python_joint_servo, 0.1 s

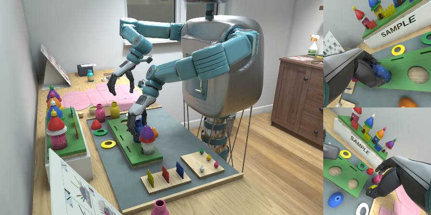R joints 106 22 -102 115 55 -82 99, 488 -38 169, 1 1 -100, 100 -1 1, 62, tips 15 8 125, 21 85 125, 4 85 125. L joints 97 36 -111 116 45 -88 120, 492 179 79, 1 -2 -100, -86 -52 0, 37, tips 15 -20 124, 21 -71 126, 4 -72 125. Torso joints 286. Base. Camera 753 1012 520, -37 -85 -37, -92 40 -1
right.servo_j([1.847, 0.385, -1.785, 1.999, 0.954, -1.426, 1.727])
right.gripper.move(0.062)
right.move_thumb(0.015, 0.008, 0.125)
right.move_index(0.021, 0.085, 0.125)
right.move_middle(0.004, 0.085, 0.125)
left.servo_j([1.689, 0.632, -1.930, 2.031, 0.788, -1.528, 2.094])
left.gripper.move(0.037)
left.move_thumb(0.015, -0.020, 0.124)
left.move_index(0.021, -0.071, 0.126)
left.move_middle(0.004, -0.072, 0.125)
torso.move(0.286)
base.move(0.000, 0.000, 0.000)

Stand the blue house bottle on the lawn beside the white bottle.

left.servo_j([1.680, 0.629, -1.933, 2.026, 0.779, -1.524, 2.098])
left.gripper.move(0.021)
left.move_thumb(0.017, -0.046, 0.117)
left.move_index(0.020, -0.054, 0.121)
left.move_middle(0.005, -0.063, 0.122)
